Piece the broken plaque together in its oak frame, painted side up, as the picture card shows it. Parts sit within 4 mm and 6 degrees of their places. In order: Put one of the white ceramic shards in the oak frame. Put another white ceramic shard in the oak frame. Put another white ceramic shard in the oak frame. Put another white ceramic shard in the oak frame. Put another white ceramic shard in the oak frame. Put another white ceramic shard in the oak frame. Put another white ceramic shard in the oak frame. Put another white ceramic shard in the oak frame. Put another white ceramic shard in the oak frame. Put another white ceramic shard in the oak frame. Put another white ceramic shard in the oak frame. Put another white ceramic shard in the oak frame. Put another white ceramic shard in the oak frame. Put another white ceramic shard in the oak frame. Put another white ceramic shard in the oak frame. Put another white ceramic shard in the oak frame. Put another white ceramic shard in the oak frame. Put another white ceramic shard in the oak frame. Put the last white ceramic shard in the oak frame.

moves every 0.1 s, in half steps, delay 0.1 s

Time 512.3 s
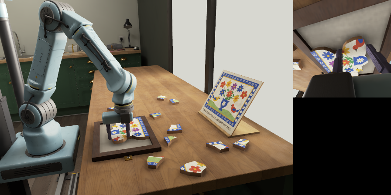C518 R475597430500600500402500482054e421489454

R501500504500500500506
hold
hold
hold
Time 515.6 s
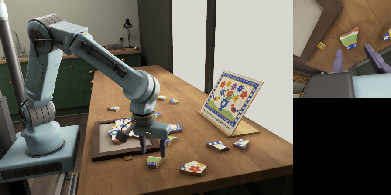C518 R493596396500600501591501458047e427504420

R500528500
R500514500500500500460
R500506500500500500460
R500502500500500500462
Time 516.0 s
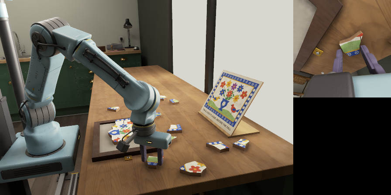C518 R493601396500600501591501458038e428505419

hold
hold
hold
hold
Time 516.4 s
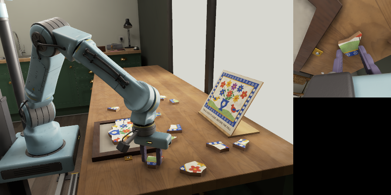C518 R493601396500600500591500458037e428505419

hold
R498484501
R494466505500504500500e482486507
R475448523500520500500
R451442545500540500500
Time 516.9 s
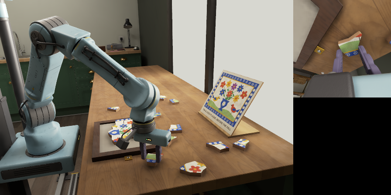C518 R492598396500600500590500457037e426504420

R435458563500554500500
R426480570500560500500
R420494573501564502500
R421498571500564500500
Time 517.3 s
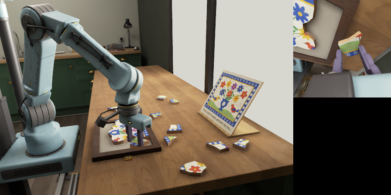C518 R479589408500600500569500428037e416492433

R421504571498564501500
R424508572501560502500
R434514561501554502500
R447518548501544502500
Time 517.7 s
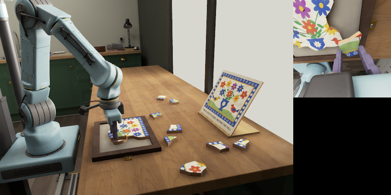C518 R461590425500600500524500403037e403484449

R465518530500528500500
R481512518500516500500
R492506506
hold
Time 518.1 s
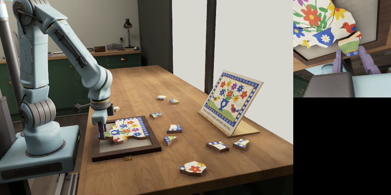C518 R454593431500600500505500400037e401483452

R500500500
hold
R500500500
R500504500
R500508500
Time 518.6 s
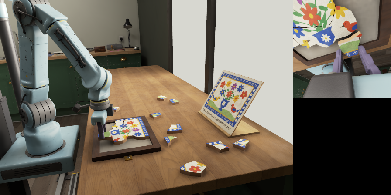C518 R454593431500600500505500400037e401483452

R500512500
R500514500
R503508500
R503504500
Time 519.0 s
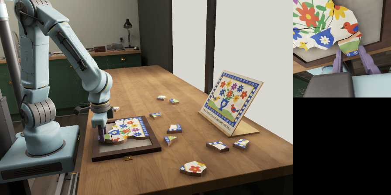C518 R454596431500600500505500400037e403483451

R503500500
R503502500
R503508500
R501512502
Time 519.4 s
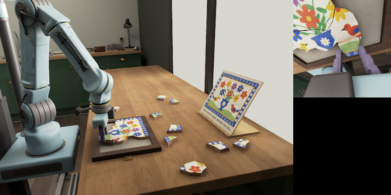C518 R455597432500600500505500400037e404484450

R498510501
R498504501500502500510
R500502500500502500506
R500500500
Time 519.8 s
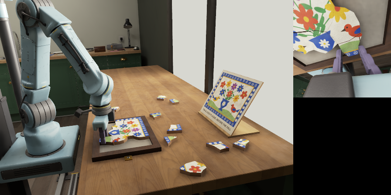C518 R455598432500600500504500400047e405484449

hold
hold
hold
R500486500
R506472498500500500508
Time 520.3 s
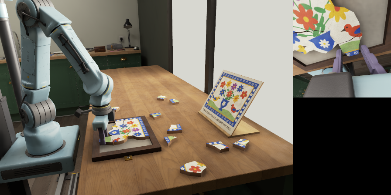C518 R455598432500600500504500400043e405484450

R536460481500502500500
R572458462500506500515
R593470450500508500500
R597486448500508500509
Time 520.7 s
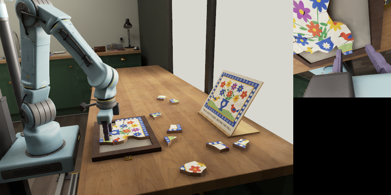C518 R465590426500600500501500400059e408485447

R603496445500508500500
R601498447500508500500
R601500447500508500500
R601500447500508500500e570552456
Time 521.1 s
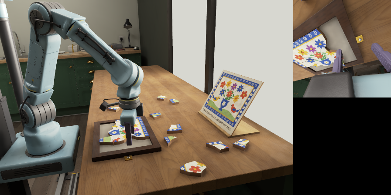C518 R484588416499600500496500400067e420492440

R603500445500508500500
R598500446499508498500
R601502447499508498500
R597504448499508498500
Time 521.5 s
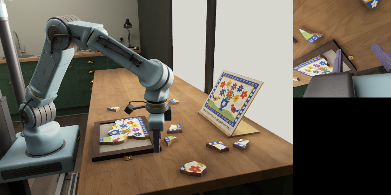C518 R506589404499600500490500400067e436504432

R584508455502508499500
R571508463502506499500
R549510471499504498500
R527506486499502498500
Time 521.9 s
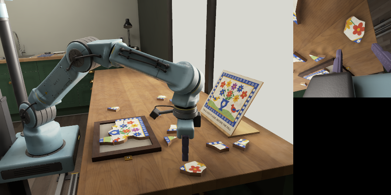C518 R525591393499600500484500401067e453525425

R513502494
hold
hold
R500518500500502500500
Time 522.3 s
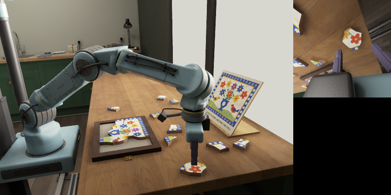C518 R528591392499600500484500401067e454527425

R500538500500502500493
R502546499
R502540499
R500528500
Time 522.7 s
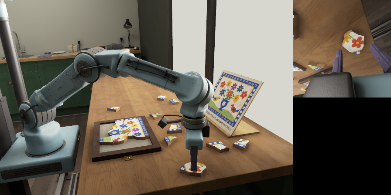C518 R528597392499600500483500401059e455529424

R500512500500500500460
R500502500500500500460
R500502500500500500460
R500502500500500500490
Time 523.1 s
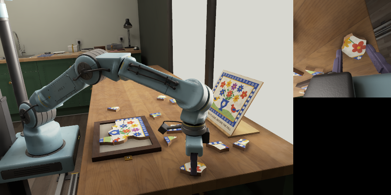C518 R528601392499600500483500401054e456530424

R500502500500500500490
R500502500500500500490
hold
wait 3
R500484500
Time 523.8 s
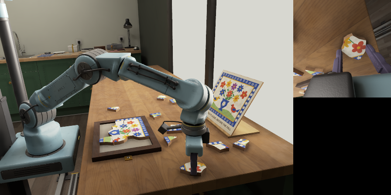C518 R528601392499600500483500401053e455530424

R495466504500496500500
R468446518499472498500
R440442533500444500500
R420454544500428500500
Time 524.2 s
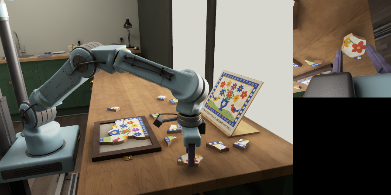C518 R524593395500600500497500400053e452524425

R415480548500422500500
R411494549500420500500e421430504
R409498550500418500500e421438504
R409500550500418500500e424444508
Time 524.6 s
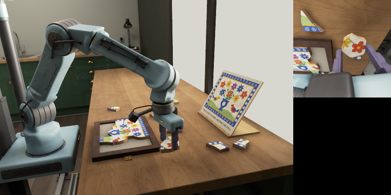C518 R503589406500600500560500420053e431503428

R412502550500420500500
R411504549500420500500
R412508548501422502500
R420514541500430503500
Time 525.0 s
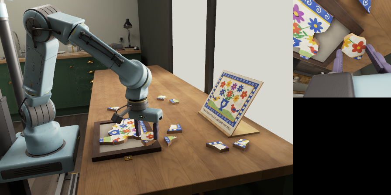C518 R483590417500600500595500468053e416493431

R437518533500444500500
R459516523500462500500
R477512513500480500500
R491506505500492500500
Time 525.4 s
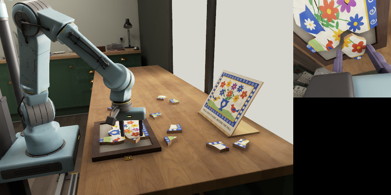C518 R474593422500600500600500498053e411490433

R497502500
hold
hold
hold
R502504499
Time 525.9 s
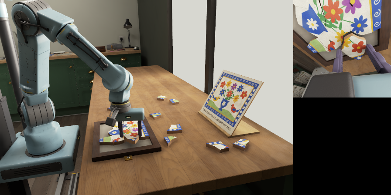C518 R473593423500600500600500499053e410490433

R502508499
R500512500
R500512500
R500508500
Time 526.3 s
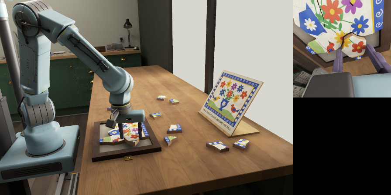C518 R473595423500600500600500499053e411490432

R498504501
R498500504
R498500504
R498504504
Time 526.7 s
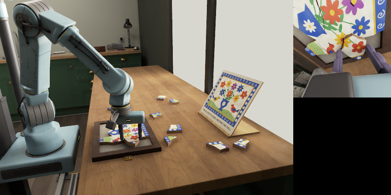C518 R473596423500600500600500499053e412491432

R498506501
R500506500
R500504500500500500510
R500502500500500500506
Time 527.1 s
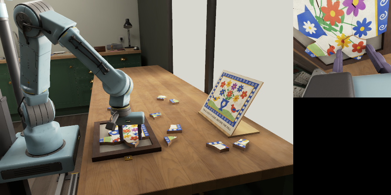C518 R473597423500600500600500499053e412491432

hold
hold
hold
hold
R500486500
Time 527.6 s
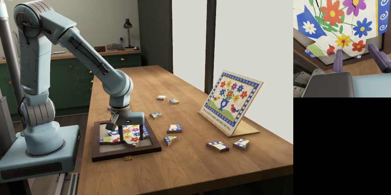C518 R473597423500600500600500499059e412491432

R503472507500504500497
R521462542500522500500
R537462581500542500497
R547474603500554500500
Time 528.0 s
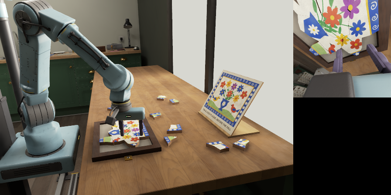C518 R476591429500600500599500488054e412489438

R550488609500560500497
R552498609500560500500
R551500608500560500500
R551500608502560499500
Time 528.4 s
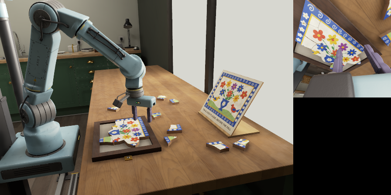C518 R485589450500600500587500451050e419489446

R551502608502560499500
R551502611500562500500
R551502608500560500500
R543504594500552500500
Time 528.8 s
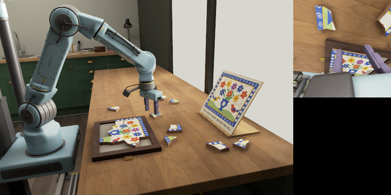C518 R497589473500600500557500418050e430493457

R534508578500544500500
R523510551500528500500
R514506527500516500500e516512507
R506502511e509506498
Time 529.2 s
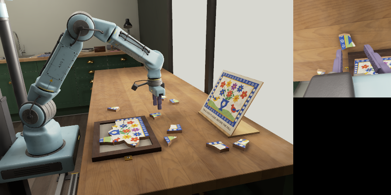C518 R504590490500600499529499404050e437498467

Re503502497
hold
hold
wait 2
R502520499
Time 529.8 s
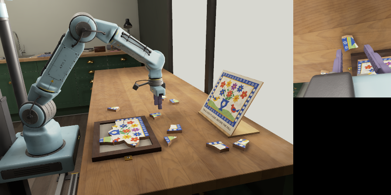C518 R505591492500600499526499403050e439499466

R502538499500500500492
R500546500
R500540500
R500528500
